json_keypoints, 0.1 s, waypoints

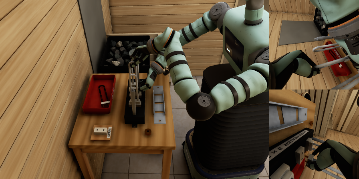R 562 29 100, 81 -13 -58, 15 99 0, 9, tips 13 23 104, 13 52 105, 6 37 62. L 577 25 236, 66 26 -71, -36 93 1, 0, tips 12 -33 105, 15 -40 104, 6 -37 53. Base. Camera 616 813 791, -4 -75 -66, -99 10 -5
{"right": {"points": [464.8, 44.0, 168.8, 559.4, 14.6, 99.6, 563.8, 43.1, 99.6], "thumb": [12.6, 23.2, 104.4], "index": [12.8, 52.3, 105.4], "middle": [5.7, 36.8, 61.8]}, "left": {"points": [498.3, -6.8, 320.5, 573.6, 33.9, 235.8, 580.9, 15.2, 235.7], "thumb": [12.2, -32.8, 104.6], "index": [14.6, -39.8, 104.5], "middle": [5.6, -37.5, 53.0]}, "base": [0.0, 0.0, 0.000]}

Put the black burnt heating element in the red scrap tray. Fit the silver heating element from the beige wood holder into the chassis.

{"right": {"points": [464.4, 44.5, 168.5, 559.7, 19.5, 99.3, 562.7, 39.3, 99.3], "thumb": [12.6, 26.3, 104.4], "index": [13.2, 48.3, 105.3], "middle": [5.6, 36.8, 61.9]}, "left": {"points": [498.5, -6.4, 321.4, 573.1, 33.6, 235.7, 580.4, 15.1, 235.8], "thumb": [16.1, -48.6, 98.7], "index": [16.6, -29.3, 100.2], "middle": [5.6, -37.5, 52.9]}, "base": [0.3, 0.0, 0.000]}
